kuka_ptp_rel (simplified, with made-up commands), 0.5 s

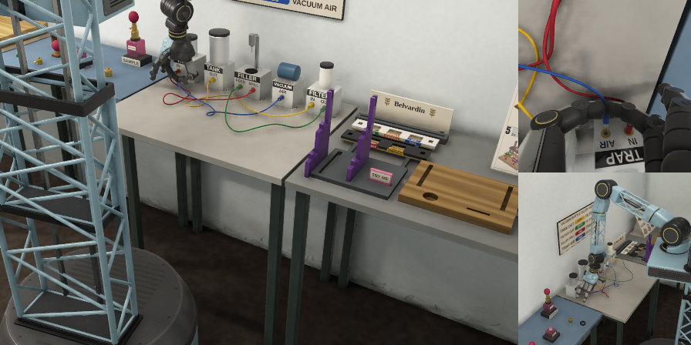R joints 19 67 13 116 19 -13 -110, 607 -25 32, 18 10 -98, 21 97 14, 0, tips 0 -11 158, 30 95 177, 0 8 163, -30 94 177. Torso joints 727. Camera -1152 -865 830, 82 25 -52, 31 -95 3

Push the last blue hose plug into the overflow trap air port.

PTP_REL {A1 -0.32, A2 0.08, A3 -0.26, A4 -0.34, A5 0.12, A6 0.48, A7 0.10}
GRIP(0.4)
SET_thumb({thumb_x 0.0, thumb_y -8.1, thumb_z 6.1})
SET_index({index_x 0.0, index_y -0.9, index_z 0.2})
SET_middle({middle_x 0.0, middle_y 12.5, middle_z 11.2})
SET_ring({ring_x 0.0, ring_y -1.1, ring_z -0.3})
